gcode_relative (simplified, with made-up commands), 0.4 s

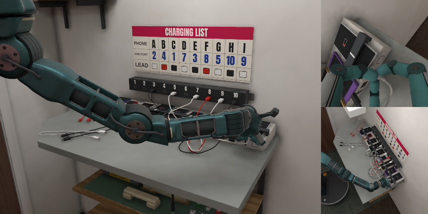R 719 -246 49, 62 21 -76, -72 -24 -65, 5, tips 0 -2 131, 12 7 136, -15 8 137. Base. Camera -90 -786 491, 58 75 -33, 78 -62 -3

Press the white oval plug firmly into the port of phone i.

G91 G1 X3.3 Y0.7 Z1.6 A1.3 B-3.9 C-0.1 S0.0
M100 (thumb) 0.0 9.2 -6.8
M100 (index) -11.0 -6.0 -10.1
M100 (middle) 10.9 -5.9 -9.9
